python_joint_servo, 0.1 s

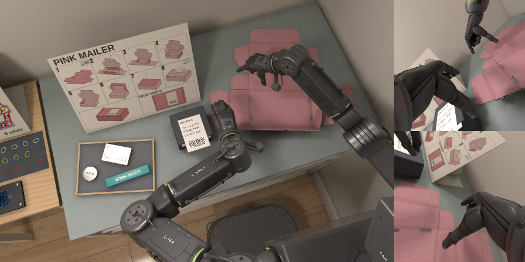R joints 45 12 -36 72 42 -68 -15, 623 -51 904, 0 0 -100, 71 70 0, 61, tips 13 -11 103, 13 89 104, 5 37 62, -8 34 56, -18 33 50. L joints 40 40 -71 123 -3 -76 73, 495 82 925, 34 -3 -94, -94 9 -34, 81, tips 12 11 103, 18 -86 105, 3 -90 105, -10 -90 102, -24 -88 86. Torso joints 772. Base. Camera 192 265 1888, 29 -8 -95, -27 -96 0
right.servo_j([0.783, 0.203, -0.623, 1.255, 0.741, -1.193, -0.269])
right.gripper.move(0.061)
right.move_thumb(0.013, -0.011, 0.103)
right.move_index(0.013, 0.089, 0.104)
right.move_middle(0.005, 0.037, 0.062)
right.move_ring(-0.008, 0.034, 0.056)
right.move_little(-0.018, 0.033, 0.050)
left.servo_j([0.702, 0.694, -1.235, 2.141, -0.051, -1.319, 1.267])
left.gripper.move(0.081)
left.move_thumb(0.012, 0.011, 0.103)
left.move_index(0.018, -0.086, 0.105)
left.move_middle(0.003, -0.090, 0.105)
left.move_ring(-0.010, -0.090, 0.102)
left.move_little(-0.024, -0.088, 0.086)
torso.move(0.772)
base.move(0.000, 0.000, 0.000)

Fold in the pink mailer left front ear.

right.servo_j([0.783, 0.203, -0.623, 1.254, 0.741, -1.192, -0.269])
right.gripper.move(0.060)
right.move_thumb(0.013, -0.010, 0.103)
right.move_index(0.012, 0.089, 0.104)
right.move_middle(0.005, 0.037, 0.063)
right.move_little(-0.018, 0.032, 0.050)
left.servo_j([0.702, 0.694, -1.234, 2.141, -0.051, -1.318, 1.267])
left.move_thumb(0.012, 0.011, 0.104)
left.move_index(0.018, -0.089, 0.104)
left.move_middle(0.002, -0.090, 0.105)
base.move(-0.006, 0.024, -0.083)
